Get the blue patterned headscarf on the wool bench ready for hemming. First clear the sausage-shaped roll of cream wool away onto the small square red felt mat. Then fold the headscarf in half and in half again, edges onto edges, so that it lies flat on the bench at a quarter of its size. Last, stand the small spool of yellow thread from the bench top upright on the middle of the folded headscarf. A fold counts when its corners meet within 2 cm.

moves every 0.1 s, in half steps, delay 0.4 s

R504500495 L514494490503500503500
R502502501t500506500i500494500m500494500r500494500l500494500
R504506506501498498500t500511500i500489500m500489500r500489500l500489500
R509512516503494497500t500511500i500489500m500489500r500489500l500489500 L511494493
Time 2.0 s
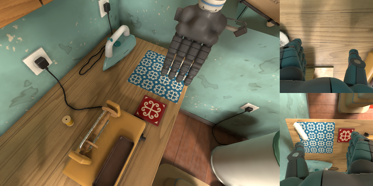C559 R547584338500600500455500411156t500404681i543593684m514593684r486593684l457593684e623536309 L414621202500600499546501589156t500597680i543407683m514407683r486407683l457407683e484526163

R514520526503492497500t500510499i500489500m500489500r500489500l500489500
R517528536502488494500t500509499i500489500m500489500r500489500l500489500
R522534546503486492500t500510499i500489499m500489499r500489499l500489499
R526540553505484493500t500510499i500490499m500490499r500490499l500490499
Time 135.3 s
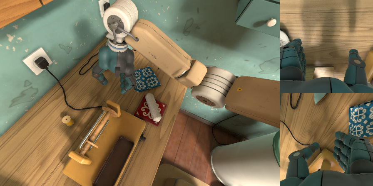C559 R479612329483598497598517512051t500462680i543539683m514539683r486539683l457539683e562577297 L416620202498600501546500589156t500597680i543407683m514407683r486407683l457407683e484577153

Rt500503500i500497500m500497500r500497500l500497500
R499500497502494501500i500499500m500499500r500499500l500499500
R494500500504488501500t500508498i500497499m500497499r500497499l500497499
R485500501505480504500t500501500i500499500m500499500r500499500l500499500
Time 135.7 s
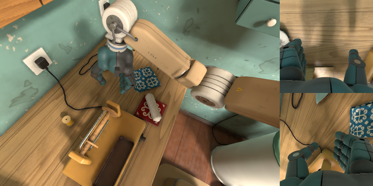C559 R479612329483598498598517513055t500458680i543539684m514539684r486539684l457539684e561577297 L416620202498600501546500589156t500597680i543407683m514407683r486407683l457407683e483577153

R477500505507470505500t500507499i500496500m500496500r500496500l500496500
R470500507509462505500t500499500i500499500m500499500r500499500l500499500
R466500505511456506500t500504500i500499500m500499500r500499500l500499500
R464498500512452508500t500498500
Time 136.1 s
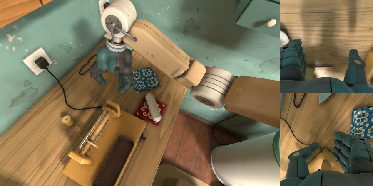C559 R478612329482598498597518517051t500461680i543538683m514538683r486538683l457538683e561577297 L416620202498600501546500589156t500597680i543407683m514407683r486407683l457407683e483577153

R461498495513450511500
R462498487513450511500
R463500479516452510500
R462498474515452512500
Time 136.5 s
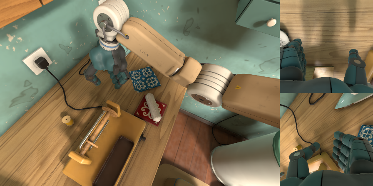C559 R470612331479598498585519549046t500464680i543535683m514535683r486535683l457535683e556573296 L415620202498600501546500589156t500597680i543407683m514407683r486407683l457407683e483577153

R464500470515452512500
R467500467515452512500
R468502464513450511500
R469502460512450508500
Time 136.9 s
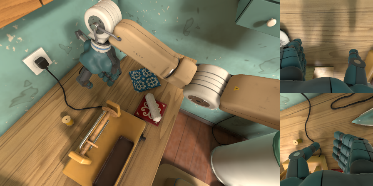C559 R461612329472596499559518579047t500462680i543535683m514535683r486535683l457535683e552572294 L416620202498600501546500589156t500597680i543407683m514407683r486407683l457407683e484578153

R471502454513450506500
R475502449513450506500
R478504446513450506500
R481502445511450506500
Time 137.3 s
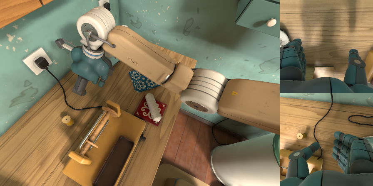C559 R454612324466594498529513595048t500462680i543535683m514535683r486535683l457535683e550572290 L416620202498600501546500589156t500597680i543407683m514407683r486407683l457407683e484578153

R480502442511448504500
R479504444511450504500
R479506444511450504500
R481504445511450504500
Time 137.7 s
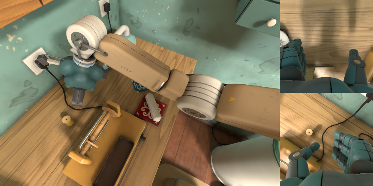C559 R447613312464593492486503599048t500462680i543535683m514535683r486535683l457535683e546573286 L416620202498600501546500589156t500597680i543407683m514407683r486407683l457407683e484577153

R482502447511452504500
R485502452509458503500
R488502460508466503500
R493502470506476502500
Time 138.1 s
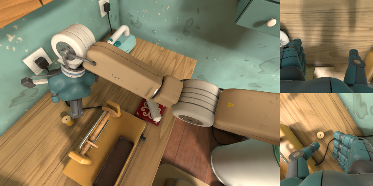C559 R441614301465593486449494586048t500462680i543535683m514535683r486535683l457535683e542571280 L416620202498600501546500589156t500597680i543407683m514407683r486407683l457407683e484577153

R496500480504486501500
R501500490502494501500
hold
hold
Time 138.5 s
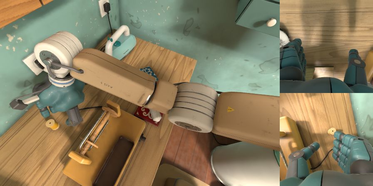C559 R438615292468593483427487567048t500462680i543535683m514535683r486535683l457535683e537569276 L416620202498600501546500589156t500597680i543407683m514407683r486407683l457407683e484577153

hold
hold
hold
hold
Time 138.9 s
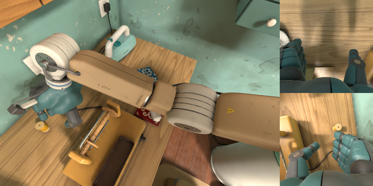C559 R437615291468593482424486563048t500462680i543535683m514535683r486535683l457535683e536568275 L416620202498600501546500589156t500597680i543407683m514407683r486407683l457407683e484577153

R498500495499502504500t500498500i500501500m500501500r500501500l500501500
R488498492498508506500
R475496485494516511500
R465494479492520516500
R455498478491526520500
R447500475488530521500
R451504477491528520500
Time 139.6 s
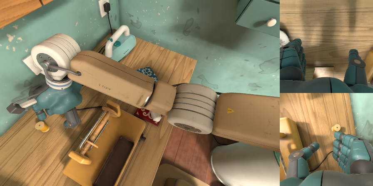C559 R435615291466592483426485566049t500461680i543536683m514536683r486536683l457536683e536568275 L416620202498600501546500589156t500597680i543407683m514407683r486407683l457407683e484577153

R460506480492522518500
R472504484495516515500
R483504488497512509500
hold
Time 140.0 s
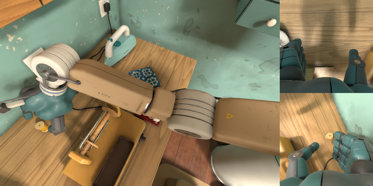C559 R424614287451585484442482580050t500461680i543536683m514536683r486536683l457536683e537570272 L416620202498600501546500589156t500597680i543407683m514407683r486407683l457407683e484577153

R502500494
hold
hold
R500506494t500501500i500499500m500499500r500499500l500499500
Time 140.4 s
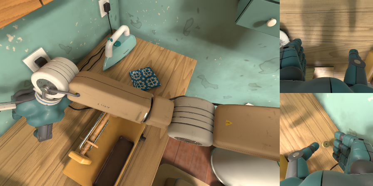C559 R417615284440579487456481587050t500460680i543536683m514536683r486536683l457536683e537573268 L416620202498600501546500589156t500597680i543407683m514407683r486407683l457407683e484577153

R494514492t500502500
R491522489t500501500i500498500m500498500r500498500l500498500
R491530489t500504500
R495534490t500510498i500496499m500496499r500496499l500496499
R501530492t500501500i500499500m500499500r500499500l500499500
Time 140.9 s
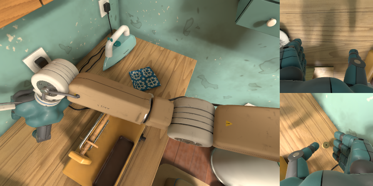C559 R416615284440579487456481588050t500460680i543536683m514536683r486536683l457536683e536572268 L416620202498600501546500589156t500597680i543407683m514407683r486407683l457407683e484577153

R506524494
R508516494i500501501m500501501r500501501l500501501
R507510492t500497501
hold
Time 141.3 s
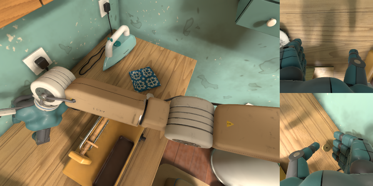C559 R413622283440579487456481588044t500464680i543534683m514534683r486534683l457534683e534569267 L415620202498600501546500589156t500597680i543407683m514407683r486407683l457407683e484577153

R509500493t500499501
hold
hold
hold
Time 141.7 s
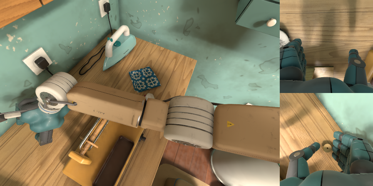C559 R412626283440579487456481588045t500464680i543534684m514534684r486534684l457534684e533568267 L416620202498600501546500589156t500597680i543407683m514407683r486407683l457407683e484578153

Rt500503500i500497500m500497500r500497500l500497500
Rt500508500i500491500m500491500r500491500l500491500
Rt500512500i500487500m500487500r500487500l500487500
Rt500512500i500488500m500488500r500488500l500488500
Rt500502500i500499500m500499500r500499500l500499500
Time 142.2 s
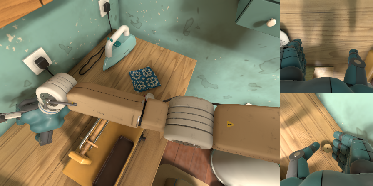C559 R412627283440579487456480588046t500462680i543534684m514534684r486534684l457534684e533568266 L416620202498600501546500589156t500597680i543407683m514407683r486407683l457407683e484577153

Rt500504498i500499499m500499499r500500499l500500499
Rt500506498i500499499m500499499r500499499l500499499
Rt500507498i500497499m500497499r500497499l500497499
Ri500497499m500497499r500496499l500497499
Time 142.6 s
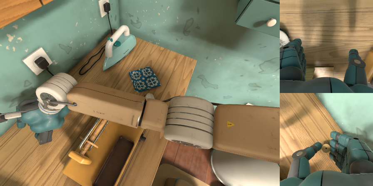C559 R412627284440579487456480588025t500471681i543522684m514522684r486523684l457522684e533568266 L416620202498600501546500589156t500597680i543407683m514407683r486407683l457407683e484577153

hold
hold
R511492493i500497499
R511486493
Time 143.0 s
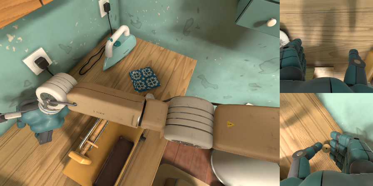C559 R412627284440579487456480588025t500473680i543523683m514523683r486523683l457523683e533568266 L416620202498600501546500589156t500597680i543407683m514407683r486407683l457407683e484577153

R512478496
R515472501500500500500
R519466511500502500500
R526466522500504500500
R531468538500506500500
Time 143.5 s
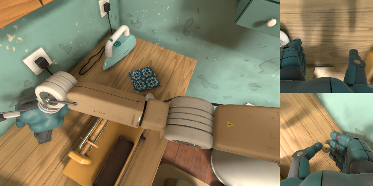C559 R413625284440579488456481588025t500473680i543523683m514523683r486523683l457523683e533569267 L416620202498600501546500589156t500597680i543407683m514407683r486407683l457407683e484577153

R537474551500510500500
R543480566500514500500
R550486575500516500500
R553488580500518500500
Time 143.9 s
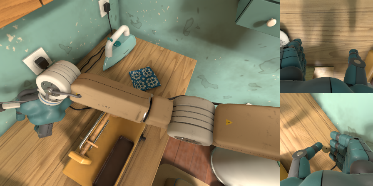C559 R417617288439579489459480589025t500473680i543523683m514523683r486523683l457523683e536572269 L416620202498600501546500589156t500597680i543407683m514407683r486407683l457407683e484577153

R557492579500520500500
R562494578501524498500
R566496580501526498500
R567496574500526500500
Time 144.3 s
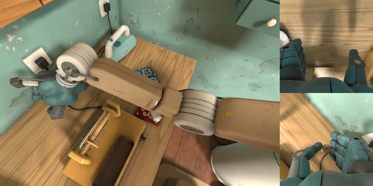C559 R426613305438578496469480593025t500473680i543523683m514523683r486523683l457523683e543577276 L416620202498600501546500589156t500597680i543407683m514407683r486407683l457407683e484577153

R571498569500526500500
R579498559503524499500
R586498551503524499500
R592498540500526500500
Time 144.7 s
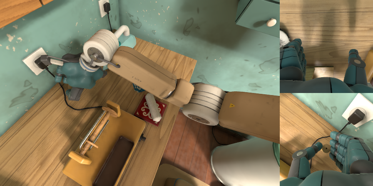C559 R440612323439579508487481597025t500473680i543523683m514523683r486523683l457523683e553581285 L416620202498600501546500589156t500597680i543407683m514407683r486407683l457407683e483577153

R596498533500526500500
R598500528501522498500
R600504524501522498500
R598506523499520497500
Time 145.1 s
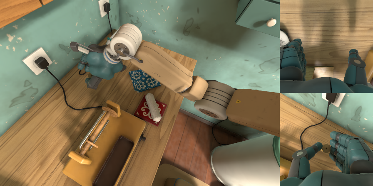C559 R458611337441578520506480598025t500473680i543523683m514523683r486523683l457523683e567587292 L416620202498600501546500589156t500597680i543407683m514407683r486407683l457407683e483577153

R596506523499518497500
R593508519501516498500
R592512517500514500500
R583514516500510500500
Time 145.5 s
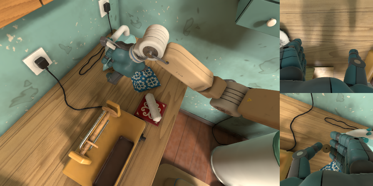C559 R477611343445578529522480596025t500473680i543523683m514523683r486523683l457523683e585592296 L416620202498600501546500589156t500597680i543407683m514407683r486407683l457407683e483577153

R573516515501510498500
R561518513501508498500
R548522508498506499500
R534522505
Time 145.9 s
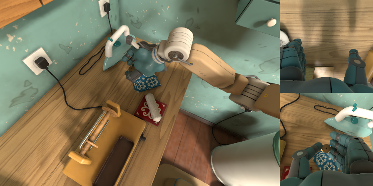C559 R500613349449578536535480592025t500473680i543523683m514523683r486523683l457523683e605592302 L416620202498600501546500589156t500597680i543407683m514407683r486407683l457407683e483577153

R522518503
R513514500501500498500
R507510498
hold
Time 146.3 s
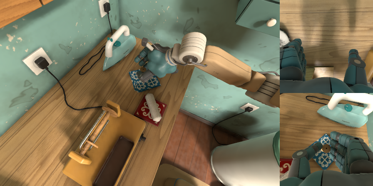C559 R512617352451579538539481590025t500473680i543523683m514523683r486523683l457523683e620588304 L416620202498600501546500589156t500597680i543407683m514407683r486407683l457407683e483577153

hold
R501500496
hold
hold
